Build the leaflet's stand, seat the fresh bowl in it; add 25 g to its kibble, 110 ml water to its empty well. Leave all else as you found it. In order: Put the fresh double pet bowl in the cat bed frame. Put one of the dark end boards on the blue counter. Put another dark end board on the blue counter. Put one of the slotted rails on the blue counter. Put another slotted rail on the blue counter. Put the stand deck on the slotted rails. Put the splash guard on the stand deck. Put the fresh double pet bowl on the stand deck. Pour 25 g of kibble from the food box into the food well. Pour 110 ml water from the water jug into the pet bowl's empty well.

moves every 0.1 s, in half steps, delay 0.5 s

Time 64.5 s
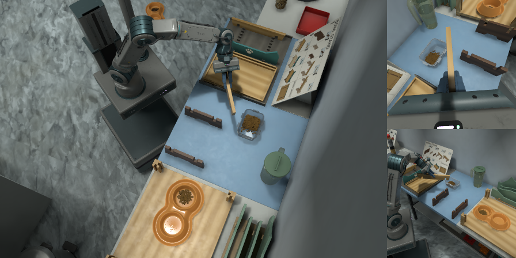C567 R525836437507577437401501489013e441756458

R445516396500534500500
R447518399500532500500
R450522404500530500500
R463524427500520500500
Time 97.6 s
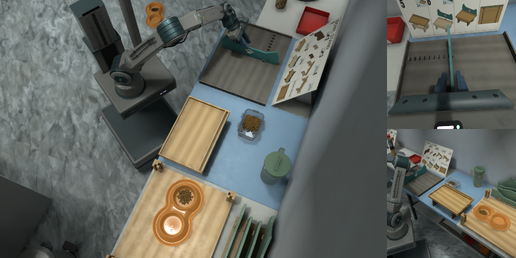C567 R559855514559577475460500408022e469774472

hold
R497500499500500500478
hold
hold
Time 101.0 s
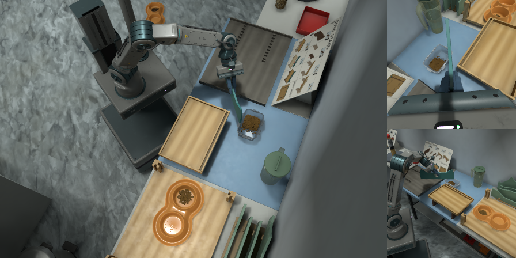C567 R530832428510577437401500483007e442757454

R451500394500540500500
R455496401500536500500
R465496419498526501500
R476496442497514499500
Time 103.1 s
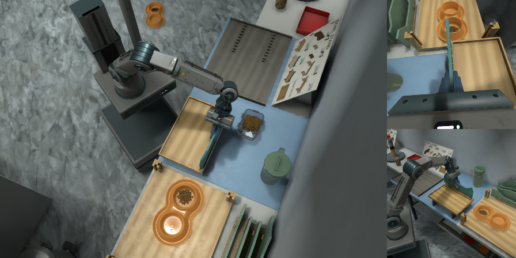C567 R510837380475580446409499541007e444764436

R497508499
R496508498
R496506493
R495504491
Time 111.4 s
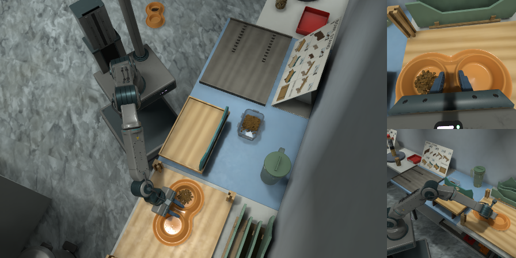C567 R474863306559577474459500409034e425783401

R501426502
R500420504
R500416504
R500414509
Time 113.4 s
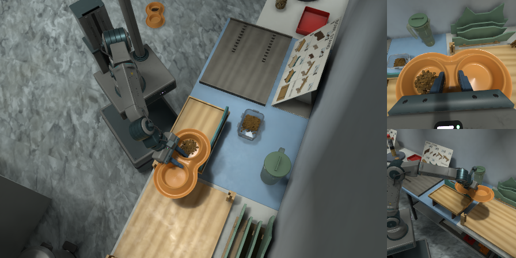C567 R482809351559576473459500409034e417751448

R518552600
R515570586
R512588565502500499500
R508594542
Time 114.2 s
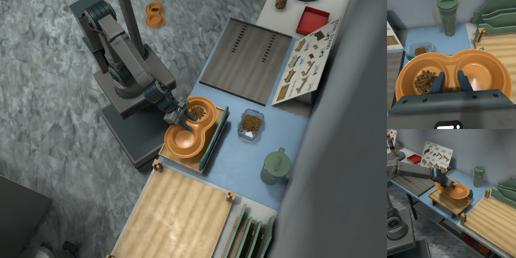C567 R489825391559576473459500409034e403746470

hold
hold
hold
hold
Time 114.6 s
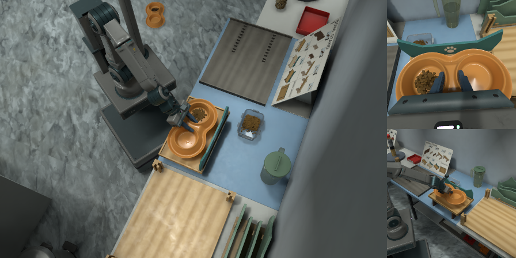C567 R489838394559576474459500409034e407747467

R501506502497500495500
R500512500494500490500
R497524499494500490500
R496528498496500493500
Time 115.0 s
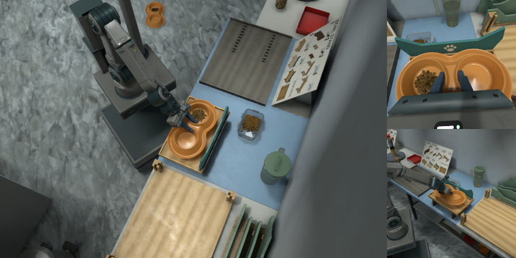C567 R489838394559576474459500409034e407747467

R497528499
R500522500
R498520501
R500518500
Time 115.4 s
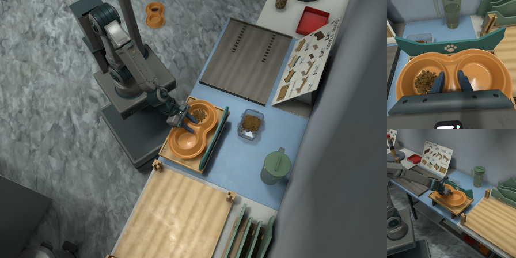C567 R489841394563573472459500409034e408747466

R500516500
R500516500
hold
hold
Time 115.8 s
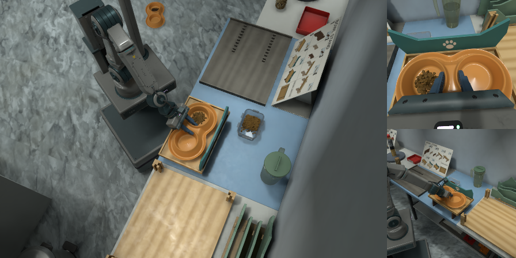C567 R489846394563572471459500409034e410747464

hold
R498504501500500500512
hold
hold
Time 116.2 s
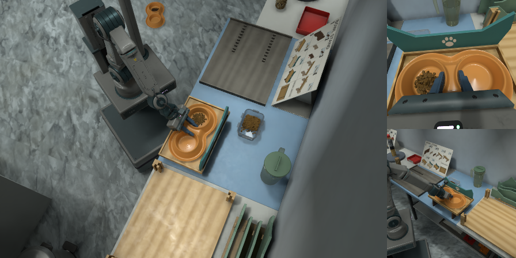C567 R489848394563572471459500409034e412747462

hold
R500494500
R500476500
R500454500
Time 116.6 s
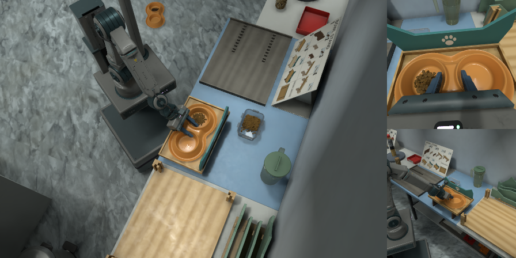C567 R489849394563572471459500409046e412747462

R503436501499500498500
R512428500498500497484
R537430500496500493500
R565440502493500488500
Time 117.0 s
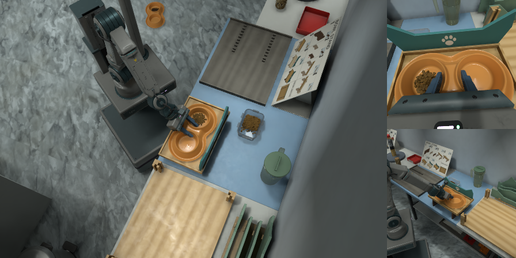C567 R489848394563572471459500409046e411747463

R592458508492498486500
R603472515490498487500
R610482523491500489500
R610490527491500492500
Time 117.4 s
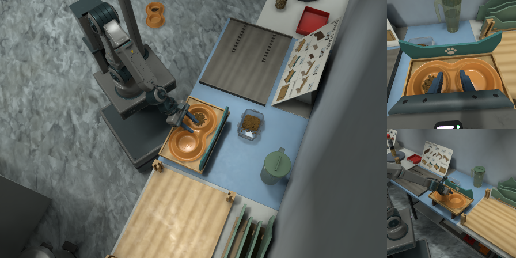C567 R492834394565570470459499409030e406746468

R607496534492500493500
R602502538494498497500
R590504541496500500500
R578506540495500503500e540512473
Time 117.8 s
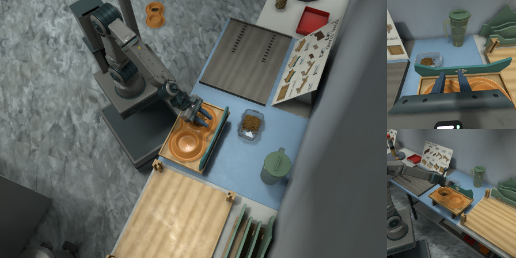C567 R512828397571562467459498409030e412747465

R574510545497500506500
R574518552500500512500
R576530565502500515500
R568542574505500520500
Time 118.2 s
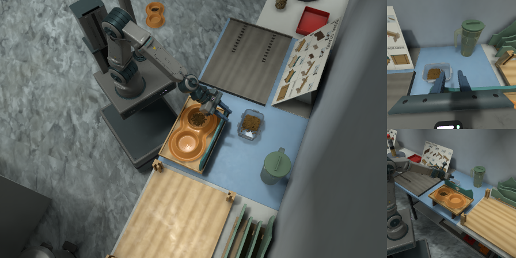C567 R532828404572559464460494409030e422749461

R551558572507502524500
R529576564507502524500e562528492
R513582548504502519500
R501570527504500511500
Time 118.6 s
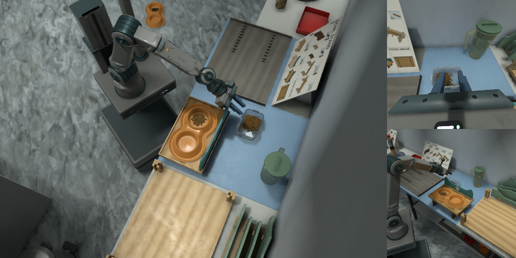C567 R548833416567565464460490409030e431753454

R498548508
R497524499
hold
hold
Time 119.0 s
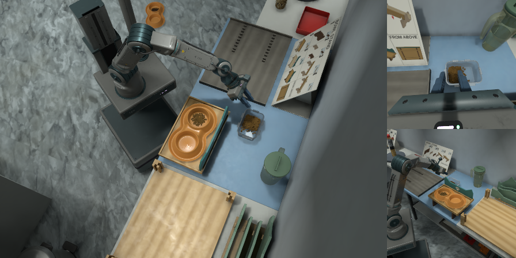C567 R554846427557575466461488409030e444758452

hold
R512514498498500501500
R525530495
R532542491
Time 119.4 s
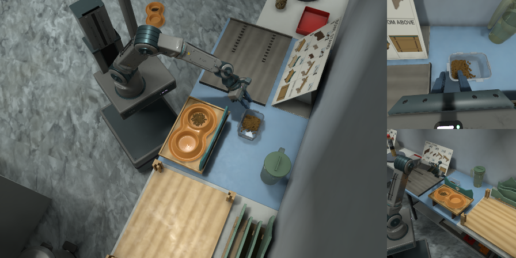C567 R554852429555577467461488409030e447760452

R529540490499500498500
R526536490
R526536490
R524536489
R522530490
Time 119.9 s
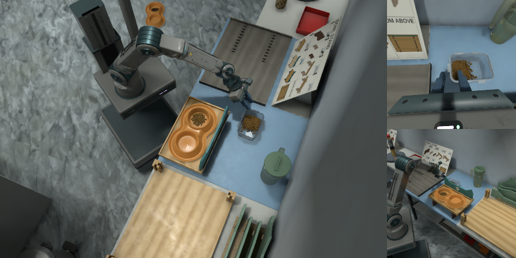C567 R557856428554577466461488409030e452763451

R513518495
R505506497
R500500500
hold
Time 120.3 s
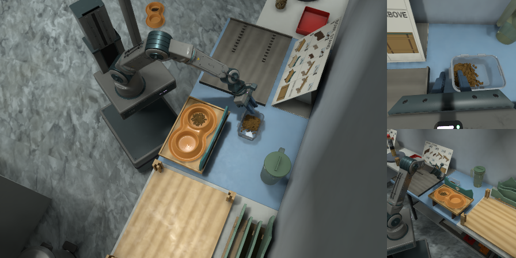C567 R562864426555576466461488409030e459769450

R500500500498500501470
hold
R500500500500500500500
hold
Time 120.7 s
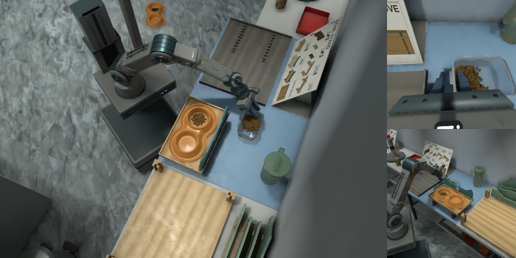C567 R565867425555576466461488409030e461770449

hold
hold
hold
hold
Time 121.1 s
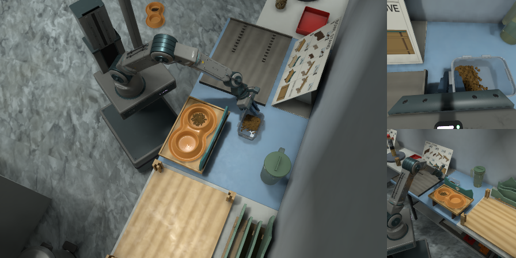C567 R565867425555576466461487409012e461770449

R498476501
R498452501
R500426500
R501422497
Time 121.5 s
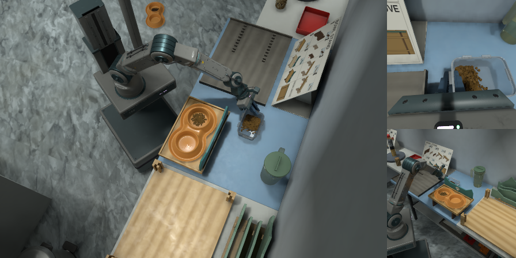C567 R565867425555576466461487409012e461770449

R502416496
R501416497
R502412496
R502412496501502502500
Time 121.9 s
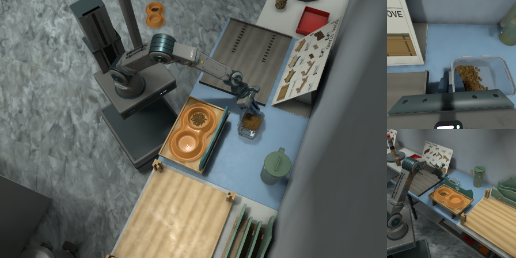C567 R564861425555576466461487409012e457768448

R503404494504504502500
R501398495506508503500
R500396491512512505500
R494398490517518506500
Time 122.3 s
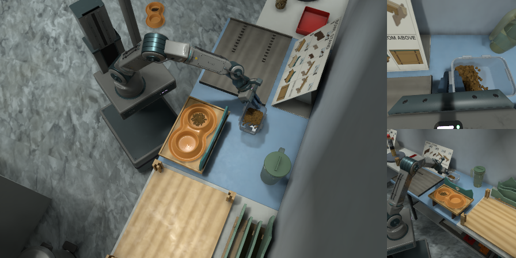C567 R565843424555576466461487409012e451764447

R488410486522522506500
R480424489525524507500
R473444493526526506500
R468458493528528505500
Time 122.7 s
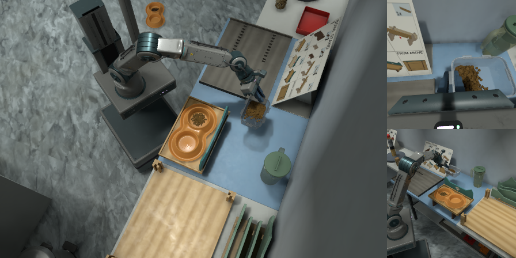C567 R565825424552578466458490410012e448762446

R463470496530528504500
R457476497529526502500
R453484499528526500500
R448488502528528500500
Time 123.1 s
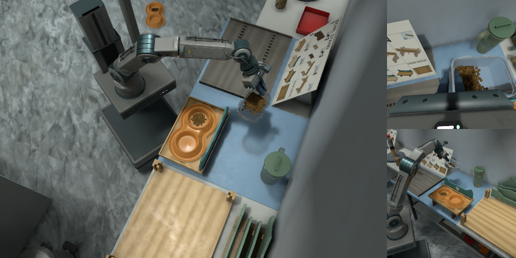C567 R562808421544586472445501417012e449763444

R446492506530528499500
R441496506530526497500
R437498506528526493500
R432504509528526493500
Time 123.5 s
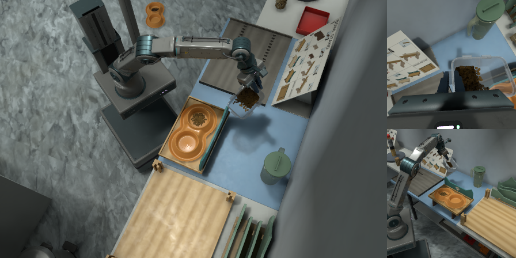C567 R555802421538591482430516430012e445762443

R426510515527528491500
R421520515526526492500
R421540515521522493500
R432556514517516493500
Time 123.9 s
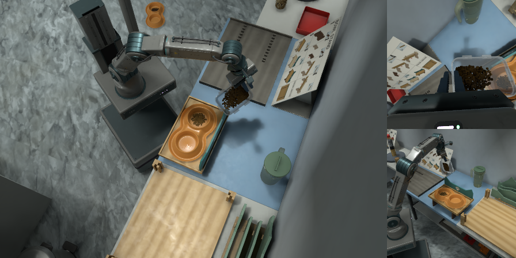C567 R544801422537593494419529450012e434757444

R453558506515508494500
R474544494518502495500
R487524485523500492500
R488506479528500489500
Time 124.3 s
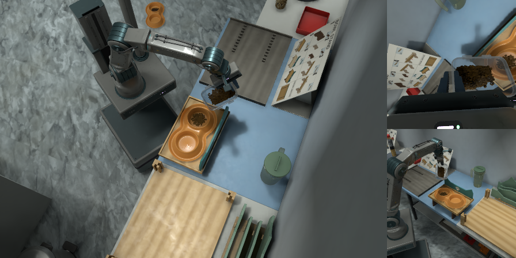C567 R529804424543590504414542472012e419750453

R487496477529500486500
R488496475530500488500
R490498474530500488500
R490496474530500488500
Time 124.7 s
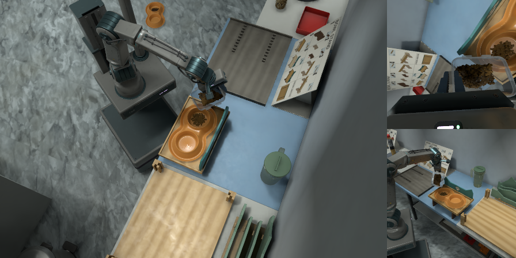C567 R521815425548587512415549482012e415748456

R489498476525500488500
R492498482518500492500
R495498491510500494500
hold
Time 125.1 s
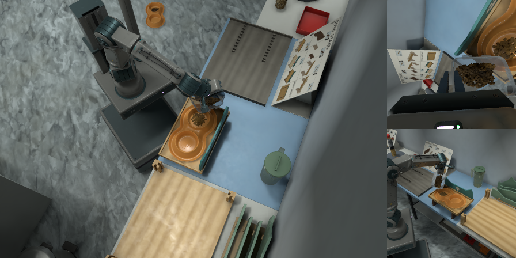C567 R518814420555578529419559493012e414750449

hold
hold
hold
R500500500
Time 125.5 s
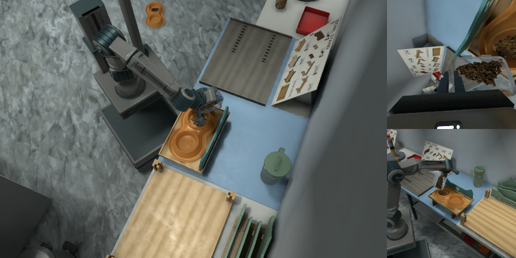C567 R517814416560569540424565503012e413751443

hold
hold
hold
hold
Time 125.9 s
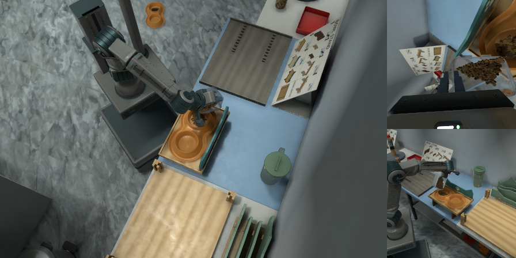C567 R517814416561568541425566503012e413751443

R506498506504500500500
R508498507509500500500
R498498485512500498500
R485498462511500496500
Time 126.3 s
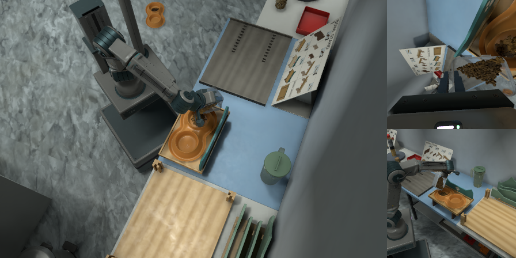C567 R517814416561568541425566503012e413751443

R492496477511502496500
R505496509511500496500
R501496502509500495500
R486498471509500495500
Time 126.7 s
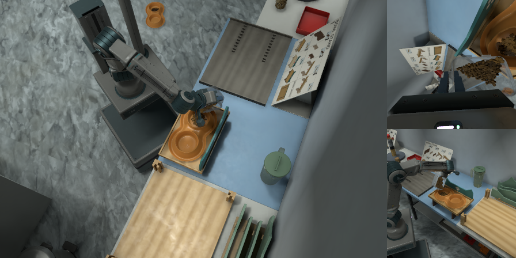C567 R518814417561566543425566506012e413752441

R489498476511500496500
R502498508511500496500
R501498502511500496500
R486498471511500496500
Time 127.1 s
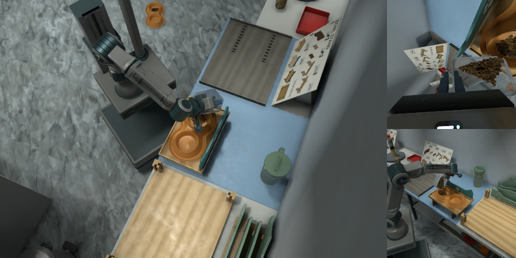C567 R517813414564560548427568511012e412754437

R489500476511500496500
R504500511509500495500
R508498518505500497500
R497498495
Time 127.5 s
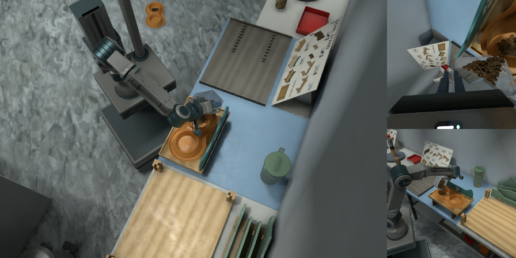C567 R516813412565555552429569516012e412755434

R492500482
hold
hold
hold
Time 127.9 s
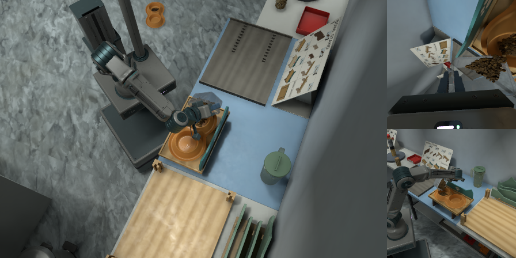C567 R515813410567550555431570520012e411756431

hold
hold
hold
hold
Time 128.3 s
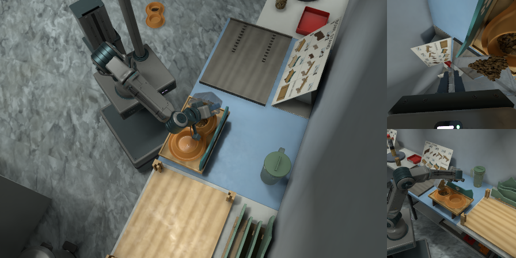C567 R514813408567549556431570521012e411757430

hold
hold
hold
R503498510502500499500
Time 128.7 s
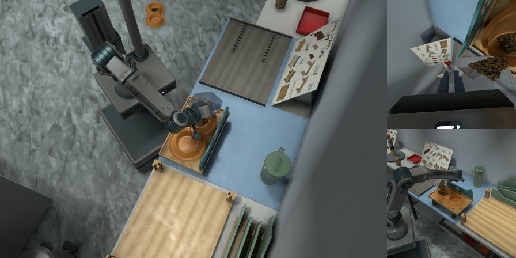C567 R514813408567549556431570521012e411757430

R505498513
R497500495503500498500
R488500470
R493500483504500500500
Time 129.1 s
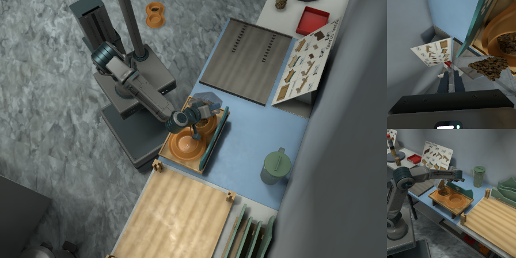C567 R514813408567549556431570521012e411757430

R507498517
R504498511503500498500
R491500480
R493502483503502498500
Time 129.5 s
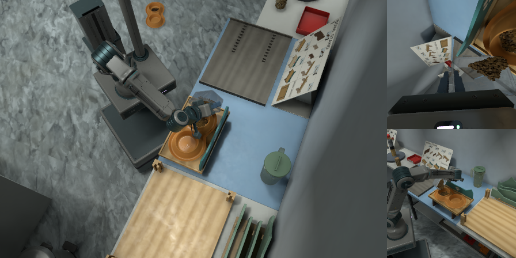C567 R514813409567548556432570522012e410757429

R507500517
R508498523
R498500497
R492500482
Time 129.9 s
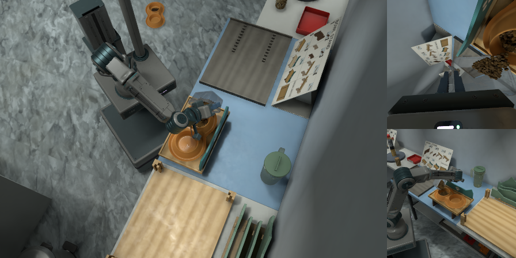C567 R514812408568546557433570523012e410758428

hold
hold
hold
hold
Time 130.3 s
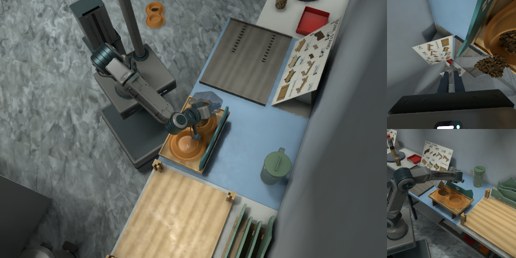C567 R514812409568546557433570524012e410758429

hold
R504500511503500501500
R506500515
R497500495502500499500
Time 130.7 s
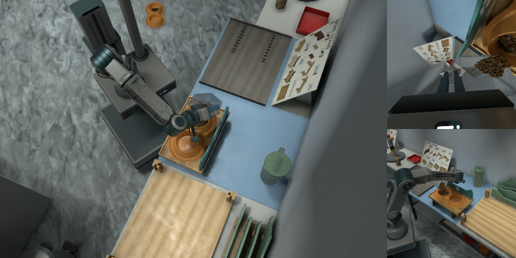C567 R514812407568545557433570524012e410758428

R488500470502500499500
R494500485
R508498518
R504498511502500499500
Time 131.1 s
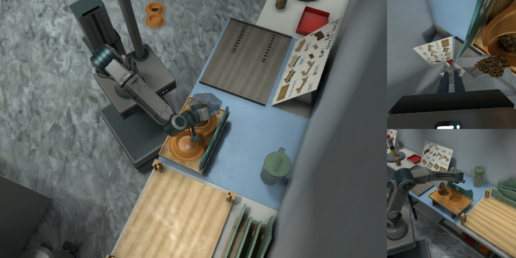C567 R514813408568545558433570525012e410758428

R491500480
R493502483
R508498518502500499500
R509498525
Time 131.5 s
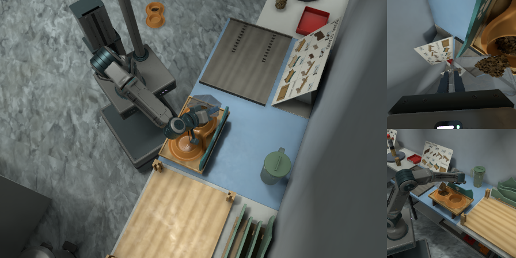C567 R514812407568544558433570526012e410758427

R498500497
R490500483
R495500491
hold
